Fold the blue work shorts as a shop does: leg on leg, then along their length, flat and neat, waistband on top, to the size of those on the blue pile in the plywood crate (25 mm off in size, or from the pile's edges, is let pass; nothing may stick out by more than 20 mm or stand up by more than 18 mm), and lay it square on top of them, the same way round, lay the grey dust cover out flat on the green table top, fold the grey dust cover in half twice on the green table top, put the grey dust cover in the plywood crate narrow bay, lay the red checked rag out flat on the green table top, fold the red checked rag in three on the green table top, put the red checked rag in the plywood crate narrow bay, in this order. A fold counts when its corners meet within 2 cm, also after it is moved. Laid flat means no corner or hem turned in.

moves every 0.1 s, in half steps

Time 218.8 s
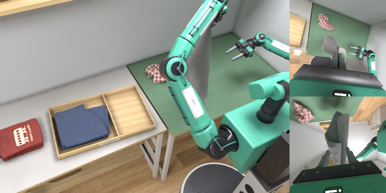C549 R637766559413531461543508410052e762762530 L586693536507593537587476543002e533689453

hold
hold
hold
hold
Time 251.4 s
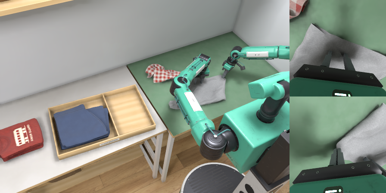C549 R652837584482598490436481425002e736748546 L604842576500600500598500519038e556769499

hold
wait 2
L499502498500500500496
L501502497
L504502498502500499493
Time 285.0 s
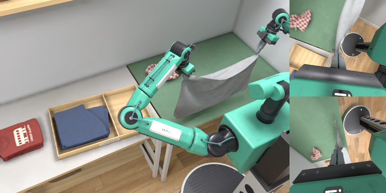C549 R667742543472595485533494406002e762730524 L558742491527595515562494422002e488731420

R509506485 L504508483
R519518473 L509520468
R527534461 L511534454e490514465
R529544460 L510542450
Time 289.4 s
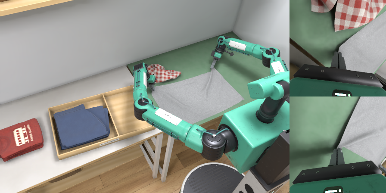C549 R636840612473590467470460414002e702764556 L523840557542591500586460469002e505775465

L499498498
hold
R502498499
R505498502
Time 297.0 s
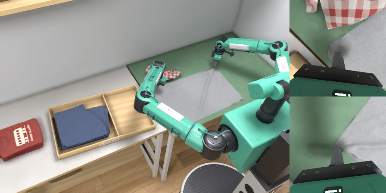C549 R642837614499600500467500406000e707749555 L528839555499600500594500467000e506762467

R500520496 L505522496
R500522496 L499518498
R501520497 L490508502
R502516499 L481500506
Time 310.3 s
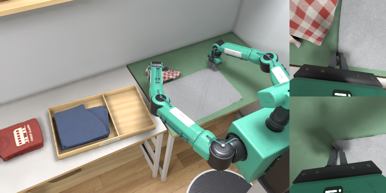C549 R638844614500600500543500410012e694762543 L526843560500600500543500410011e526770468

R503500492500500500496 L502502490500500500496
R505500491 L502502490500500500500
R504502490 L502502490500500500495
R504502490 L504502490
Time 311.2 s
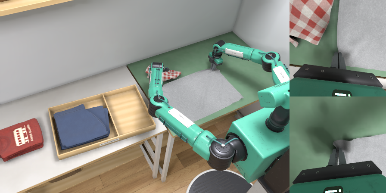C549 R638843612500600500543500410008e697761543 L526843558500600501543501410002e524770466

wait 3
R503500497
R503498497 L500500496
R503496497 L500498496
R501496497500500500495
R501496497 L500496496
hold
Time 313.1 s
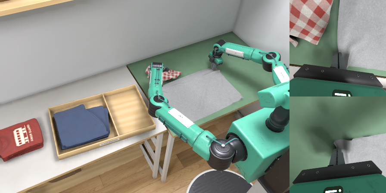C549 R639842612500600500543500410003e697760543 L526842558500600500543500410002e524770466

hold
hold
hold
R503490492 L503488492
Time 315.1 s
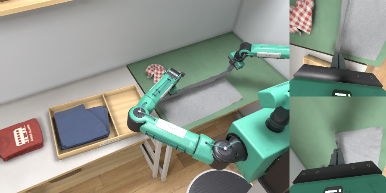C549 R655812577483597520541525412002e747739530 L543812523495597525543524413002e497751431

R523510445510500509500 L525512444516500502500
R523522445510500509500 L525524444514500503500
R525530446513500510500 L525530444514500503500
R525538446511500511500 L525536444514500503500
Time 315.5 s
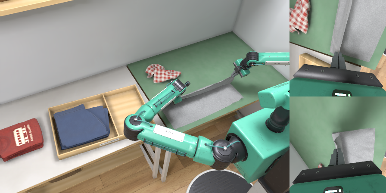C549 R659816567478594526539533414002e759742523 L547816513494594534543533416002e493754422

R524538447510500509500 L524538447514500503500
R522538450509500507500 L522538448512500502500
R522538450508500508500 L522538450511500500500
R522540450507500506500 L522538450509500501500e495522476
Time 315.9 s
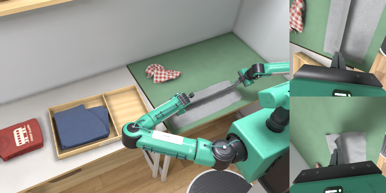C549 R664825555471590533537543417002e767749518 L553825502492590544542543420002e491760415

R522540450507500506500e531536474 L522540450507500501500e497520482
R519536457506500504500 L518536456507500501500
R519534462503500503500 L517534463505500502500
R513524473503500503500 L512524471504500500500
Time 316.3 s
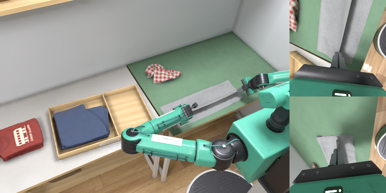C549 R668832547468587537535547419002e773755513 L557832493491587548542547422002e490765411

R509518479 L509518479503500501500
L504510488
hold
hold
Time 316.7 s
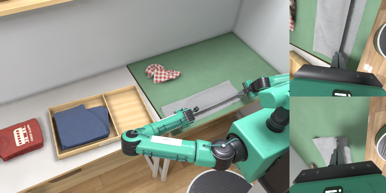C549 R670835544467587538535548419002e774756511 L558835490491587549541548423002e490767410

hold
R501498497
L499498498502500499500
R502500499
hold
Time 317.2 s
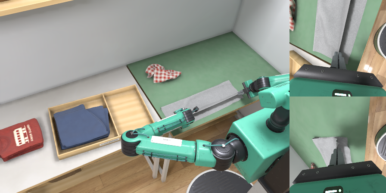C549 R670835544467587537535548419002e774756511 L558835490491587549541548423002e490767410

hold
hold
R501502497 L503502497
R502508495 L504506494
R505514491 L504510490
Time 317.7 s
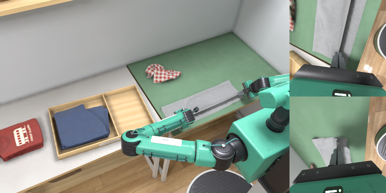C549 R670836544467587537535548419002e774757511 L559836490491587549541548423002e490768410

R506516489 L505514487
R505516487 L505514487
R504514490 L504514490
R503510492 L503510492
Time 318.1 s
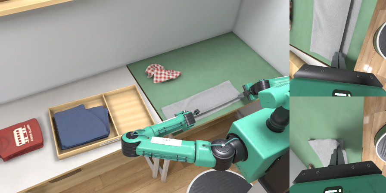C549 R671840542467587537535548419002e775758511 L560839488491587549541548423002e490770409

R502506495 L502506495
L502502495
R501500497
hold
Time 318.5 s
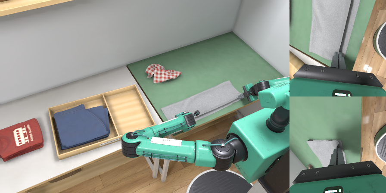C549 R672841541467587538535548419002e775759511 L560840487491587549541548423002e491770410

hold
hold
R499498498500500500510 L499498498500500500510
hold
hold
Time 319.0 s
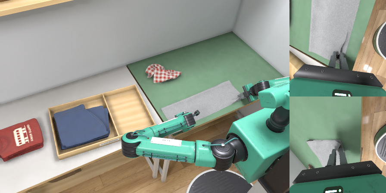C549 R671841541467587537535548419012e775759511 L560840487491587549541548423012e491770409

R501498497
hold
L501498497
R501498497
R502498495 L500498496
R503496492 L501498493
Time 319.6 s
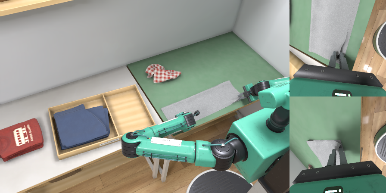C549 R672841541467587537535548419012e775759510 L560840487491587549541548423012e491770409

R506496484 L506498482
R510498476502500499503 L507498471500500500503
R512498471500500500500 L507498465498500501500
R513494473497500497515 L506494467496500500515
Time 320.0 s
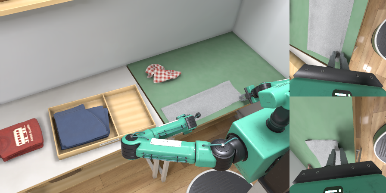C549 R674841537467587538535548420015e778759508 L561840482491587549541548422015e490771407

R509478485492500492500 L507478480488500498500e499478507
R503460497486500488510 L507460495482500499510e500460526
R499450507483500485500 L504450505478500498500
R498450510483500485500 L503452507478500498500
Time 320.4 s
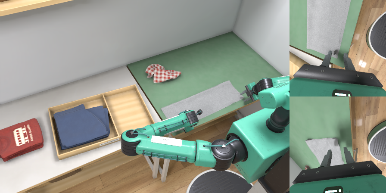C549 R675834536474592530538538416040e777757509 L562833480492592539542538418040e490764410

R496454512486500486500 L501458513480500498500
R498460520486500486500 L499462518481500497500
R497466529486500486500 L494466526481500497500
R496468536486500488500 L490470532482500499500
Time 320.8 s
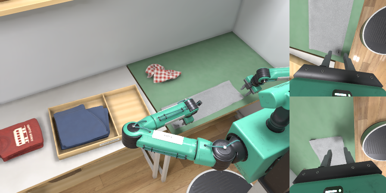C549 R674827539482596521541527413040e772752513 L562826483494596527542527414040e491758416

R496472538487500490500 L489474535484500498500
R497478536490500491500 L491480530486500497500
R496484528492500492500 L491486525489500500500
R498488520496500495500 L492492518494500500500
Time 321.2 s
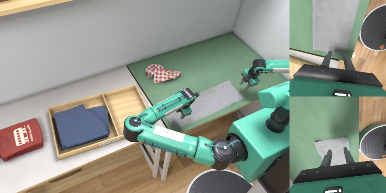C549 R673821548490599512543515411040e767749518 L560821491495599515543515411040e493755422

R500494511498500496500 L497496508
L498498501
L499498498500500500500
hold
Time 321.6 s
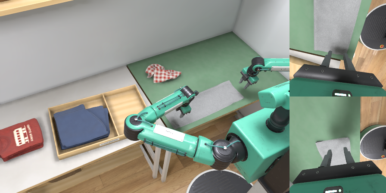C549 R673821549491599511543514411040e766748519 L559821492495599514543514411040e494755423

hold
hold
hold
L503504497497500499497
L507512495497498499490
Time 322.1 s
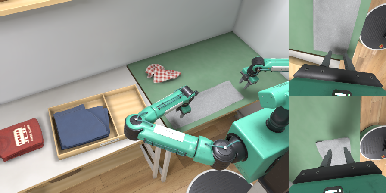C549 R673821549491599511543514411040e766748519 L560821492496599512543513411031e494755424

R499498498 L512520493495500498500
L515524489493500499493e504506516
L516528491493500499500e505508517
Re496492502 L514530492492500497493e506512519
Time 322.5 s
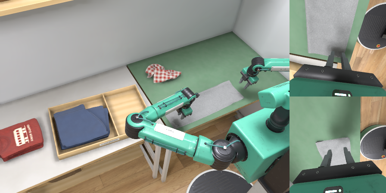C549 R673821549491599511543514411040e766748519 L563827491497600508543508410016e495757427

L512530493492500497500
L510528494492500497494
L510530492492500497500
L508530492495500498500
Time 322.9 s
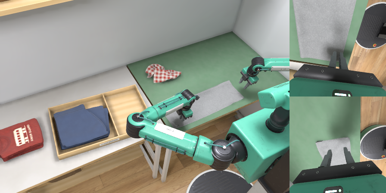C549 R673821550491599511543514411040e765747519 L565834490499600502543502410009e496760429

L506532493496500500500
L505534496497500499490
L505530496
L502524495
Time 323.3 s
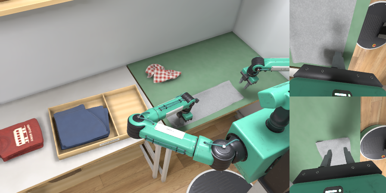C549 R673821550491599511543514411040e765747519 L566840489500600500543500410000e497764431

L489512489
L477504481
L471500477
L469500478
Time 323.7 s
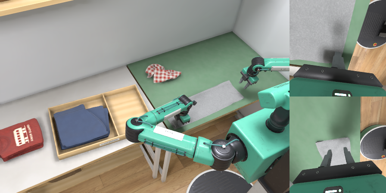C549 R673821549491599511543514411040e765747519 L562842486500600500543500410000e495765426

L475502482
L484506487
L492510490e497498493
L497510493
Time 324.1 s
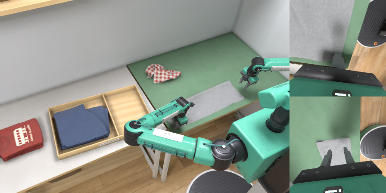C549 R673821549491599511543514411040e765747519 L558843484500600500543500410000e493765422

L498510494
hold
hold
L498500496
L498488494498500501510
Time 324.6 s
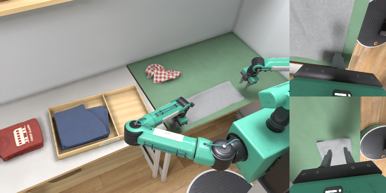C549 R673821550491599511543514411040e765747519 L558843483500600500543500410000e493764422

L498468496
L498450501500500500523
L500444504
L498446510500500500511
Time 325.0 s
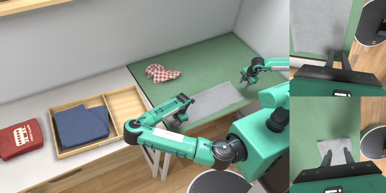C549 R673821549491599511543514411040e765747519 L558833484500600500543500410034e493761421

L497452514
L499460513500500500505
L500468511
L499478507e503482507
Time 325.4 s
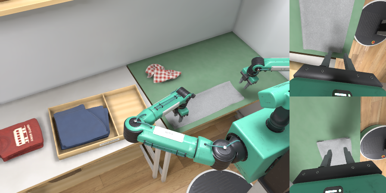C549 R673821550491599511543514411040e765747519 L558826487500600500543500410040e493757422

Re499506503 L499488503e502490504
Le502496504
hold
hold
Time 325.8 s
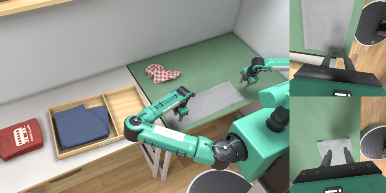C549 R673821550491599511543514411040e766748519 L557824487500600500543500410040e493755422

L499504498500500500496
L495510498500500500488
L493518499
L490524498502500499491
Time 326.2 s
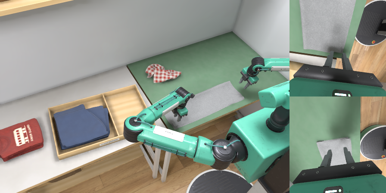C549 R673821550491599511543514411040e766748519 L556827487500600500543500410019e493756422

L492526497
L492526497500500500492
L493526499
L496528500500500500496
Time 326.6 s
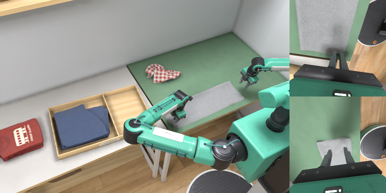C549 R673821550491599511543514411040e766748519 L555833487500600500543500410004e493759421

L497528497
L498526496500500500495
L499526498
L500526500
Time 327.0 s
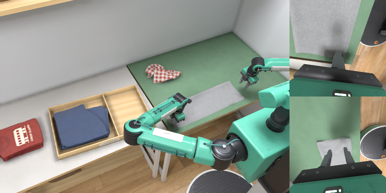C549 R673821549491599511543514411040e766748519 L554839487500600500543500410000e493762421

L499526498
L500524494
L498514484
L498506479
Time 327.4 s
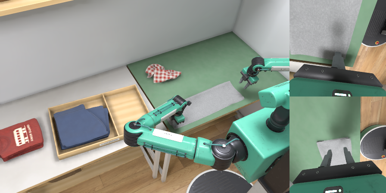C549 R673821550491599511543514411040e766748519 L554843486500600500543500410000e493764421

L499508481
L497512488
hold
hold
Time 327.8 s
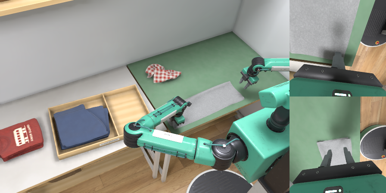C549 R673821549491599511543514411040e765748519 L554843485500600501543501410000e493765419

L499502492e502496504
L499490492498500501510e498486501
L500470496500500500500
L502452499500500500516
